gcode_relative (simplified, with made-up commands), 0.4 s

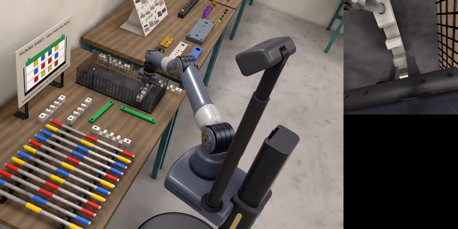R 639 -308 853, 1 0 -100, -96 -28 -1, 24. Base. Camera -265 1123 2137, 34 -69 -64, -79 -58 21

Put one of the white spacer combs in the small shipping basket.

G91 G1 X-0.1 Y0.3 Z-21.1 A0.0 B0.0 C0.0 S0.2
